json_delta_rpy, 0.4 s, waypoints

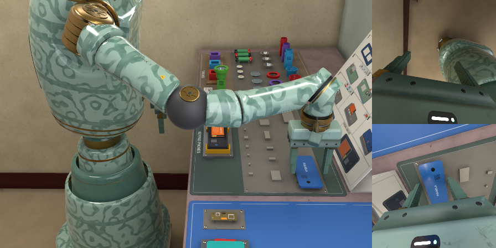R 603 -350 833, 0 -1 -100, -100 1 0, 65. L 169 309 570, -1 -1 -100, 1 -100 1, 110. Base. Camera 366 -1147 1433, -6 86 -51, 100 5 -4

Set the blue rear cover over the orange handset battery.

{"right": {"position": {"x": -1.7, "y": -1.6, "z": -8.0}}}
